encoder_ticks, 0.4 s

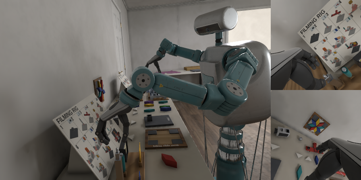R joints 121 52 -90 129 75 -100 95, 449 -219 311, 0 0 -100, 93 -37 0, 96, tips 15 -12 123, 21 106 124, 4 106 125. L joints 61 54 -22 67 57 -76 -5, 598 520 190, -1 0 -100, -100 -3 1, 40, tips 15 -20 124, 24 -74 125, 7 -75 125. Torso joints 290. Base. Camera 473 1047 454, 9 -98 -19, -99 -7 -8
3427,2639,1024,3515,2907,914,3124,96,15,-12,123,21,106,124,4,106,125,2738,2661,1802,2814,2700,1187,1990,40,15,-20,124,24,-74,125,7,-75,125,290,0,0,2048

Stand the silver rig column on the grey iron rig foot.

3331,2816,962,3614,2765,956,3133,96,15,-12,123,21,106,124,4,106,125,2738,2661,1802,2815,2699,1187,1991,40,15,-19,124,24,-74,125,7,-75,125,290,0,0,2048
